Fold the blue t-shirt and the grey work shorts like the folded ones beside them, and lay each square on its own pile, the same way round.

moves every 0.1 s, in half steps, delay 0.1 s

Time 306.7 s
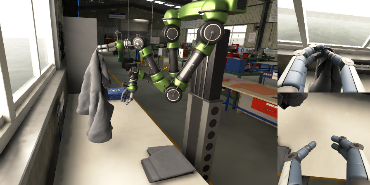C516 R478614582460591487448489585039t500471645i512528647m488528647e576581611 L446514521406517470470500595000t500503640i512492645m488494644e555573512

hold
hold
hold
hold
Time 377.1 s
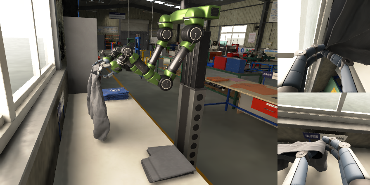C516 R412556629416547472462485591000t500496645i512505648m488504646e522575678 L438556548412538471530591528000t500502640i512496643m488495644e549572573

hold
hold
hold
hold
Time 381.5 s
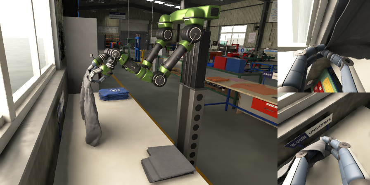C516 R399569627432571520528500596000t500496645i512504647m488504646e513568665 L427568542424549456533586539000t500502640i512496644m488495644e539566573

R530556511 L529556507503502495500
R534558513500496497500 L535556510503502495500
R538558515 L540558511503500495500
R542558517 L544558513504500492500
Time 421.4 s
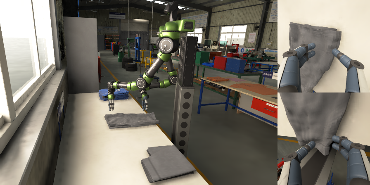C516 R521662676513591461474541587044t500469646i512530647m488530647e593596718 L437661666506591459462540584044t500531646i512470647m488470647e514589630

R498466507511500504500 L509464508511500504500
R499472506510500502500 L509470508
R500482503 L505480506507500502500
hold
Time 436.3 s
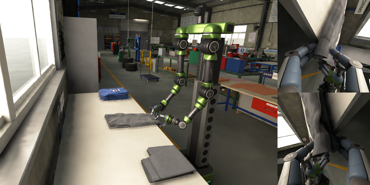C516 R538679666458539418519592534033t500476644i512525646m488526645e611603732 L547680639416538539465408516031t500524645i512476646m488475646e646603627

Rt500495502i500503501m500503501
Rt500498501i500501501m500501501 Lt500501500i500500501m500499500
Rt500494502 Lt500495499i500504499m500504499
R501498502t500502500i500499500m500499500 Lt500498500i500502500m500502500
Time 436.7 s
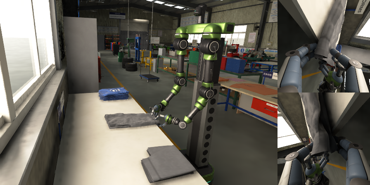C516 R538679667458539418519592534034t500475645i512525646m488526646e611603732 L547680640416538539465408516032t500525645i512476647m488476646e646603627

Rt500512497i500491498m500491498 L503498500t500490497i500509497m500509498
Rt500503500i500498500m500498500 Lt500500501i500501500m500501501
Rt500512496i500490498m500490498 Lt500494499i500506499m500505499
R503500500t500495502i500501501m500501501 Lt500504502i500498501m500498501
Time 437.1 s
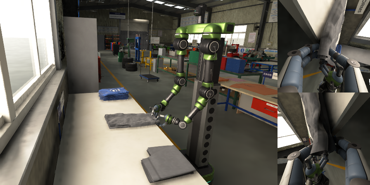C516 R538679667458539418519592534022t500482644i512521646m488521645e612603732 L547680639416538539465408516021t500519644i512481646m488481646e646603627

Rt500497502i500499501m500499501 Lt500502501
Lt500497499i500502499m500503499
R501498502m500500501 Lt500489497i500508498m500509498
Lt500487495i500510497m500511497
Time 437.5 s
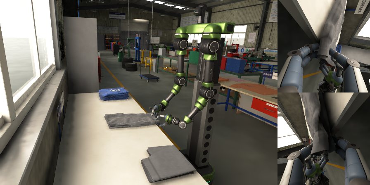C516 R538679667458539418519592534024t500479646i512520647m488520647e612603732 L547680639416538539465408516015t500516644i512483645m488484645e646603627

Lt500492497i500507498m500507498
L503498500t500498500i500503500m500503500
Rt500501500m500499500 Lt500501502i500501501m500500501
R503500500t500506498i500496499m500495499 Lt500502502i500499501m500499501
Rt500513495i500490497m500490497 Lt500505502i500497501m500497501
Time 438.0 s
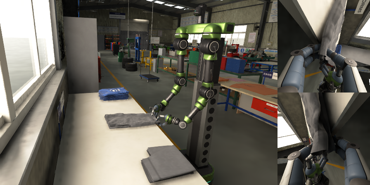C516 R538679667458539418519592534024t500479646i512520647m488520647e612603732 L548680639416538539465408516006t500511643i512488645m488488645e647603627

Rt500519492i500485495m500485495 Lt500506502i500496501m500495501
Rt500497502i500501501m500502501 L501498502t500506501i500496501m500496501
R501498502t500495503i500502502m500502502 Lt500501501i500500501m500499501
R503498503t500503499i500496499m500496499 Lt500497499i500502500m500502500
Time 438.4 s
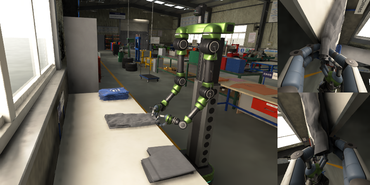C516 R539679667458539418519592534009t500488643i512514645m488513645e612603732 L548679640416538539465408516016t500517645i512484646m488484646e647603627

Rt500511495i500490496m500490496 Lt500490497i500507498m500508498
Rt500506498i500495498m500494498 L503500500t500484493i500512495m500512495
Rt500501500i500499500m500499500 Lt500489496i500509497m500509497
Rt500507497i500494498m500494498 Lt500485493i500513495m500513495
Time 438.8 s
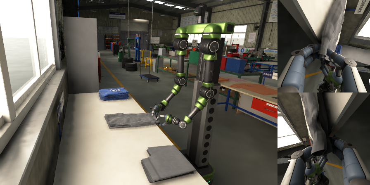C516 R539679667458539418519592534004t500490643i512511644m488510645e612603732 L548679640416538539465408516002t500509643i512489645m488490645e647603627

Rt500517492i500487495m500486494 Lt500477486i500519491m500519491
Rt500522487i500482491m500481491 Lt500476485i500520490m500520490
Rt500523487i500482491m500481491 Li500520490
Ri500481491
Rt500523486m500480490
hold
L503498500
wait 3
R499488498 L499488498
R496476498500500497500 L496476498500500497500
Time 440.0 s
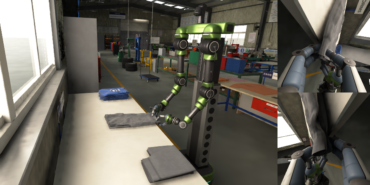C516 R539679667458539418519592534001t500491642i512509644m488509645e613603732 L548679640416538539465408516000t500508642i512490645m488491644e647603627

R493466498502500496500 L492464496502500496500
R490458498502500496500 L489458496502500493500
R489454496503500495500 L489454496
R486452496502500493500 L488452495502500493500
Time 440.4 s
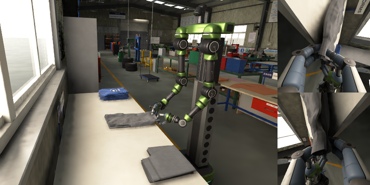C516 R537674667459540418520592535001t500491642i512509644m488509645e618602734 L546674639418540540463408515000t500508642i512490645m488491644e653602629

R485450494i500481491 L485450494
R482448494501502494500 L484448493503500495500
R481446492501502494500 L481444492503500495500
R479442494501500494500 L478442492
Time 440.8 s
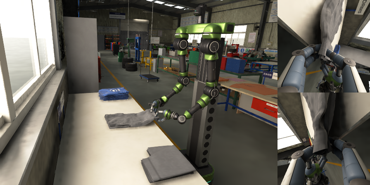C516 R535666666460543419524590536001t500491642i512509644m488509645e623601736 L544667638419543541460410514000t500508642i512490645m488491644e658601631

R476442493501500494500 L477442491502500496500
R474440493502500496500 L474440490501500494500
R470438491502500496500 L470438489502500493500
R468438490503500495500 L469438487
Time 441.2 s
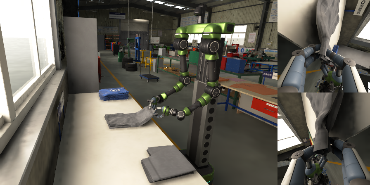C516 R531657664461545419526589537001t500491642i512509644m488509645e626600736 L540658637421545541457411513000t500508642i512490645m488491644e661600631

R465436490502500493500 L466438487503500495500
R464436488 L464436488502498496500
R461434488501502494500 L463434486502498496500
R461434488501502494500 L461432488502500496500
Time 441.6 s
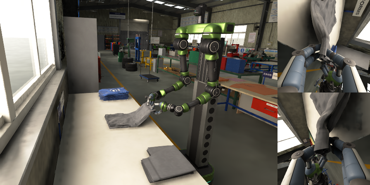C516 R525648662463547420529588538001t500491642i512509644m488509645e625600736 L534648635422547542454412512000t500508642i512490645m488491644e660600631

R459432487 L460432486502500496500
R459432487502500496500 L459432485502500496500
R459430487 L459430485
R459430487 L459428485500500497500
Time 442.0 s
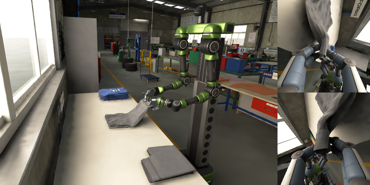C516 R519639660464548420532587538001t500491642i512509644m488509645e623601736 L528639633423548542452413511000t500508642i512490645m488491644e658601631

R459428487 L460428486
R459426487499500498500 L460426486
R460426486 L460426486
R461426488 L462426485
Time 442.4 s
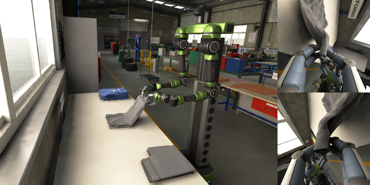C516 R511626658465549420533586539001t500491642i512509645m488509645e618602734 L521626630424549542450414511000t500508642i512490645m488491644e653602629

R461426488 L460426486
R461426488 L460426486
R459426487 L460426486
R459428487 L460428486
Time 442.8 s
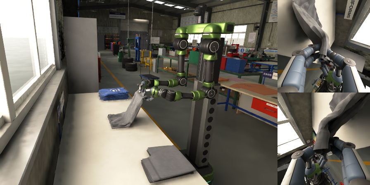C516 R505615656465549420533586539001t500491642i512510645m488509645e612603732 L514615628424549542450414511000t500508642i512490645m488491644e647603628

R459426487 L460428486
R461426488 L462428485
R463426489 L463428486
R464428488 L463426486
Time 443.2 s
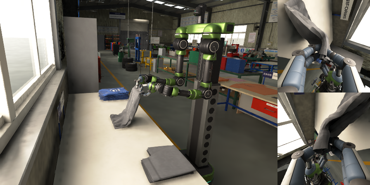C516 R498604653465549420533586539001t500491642i512510645m488509645e604603730 L507604626424549542451414511000t500508642i512490645m488491644e639603625

R465428490 L466428487
R465428490 L467428488
R468430490 L469430487
R470430491 L470430489
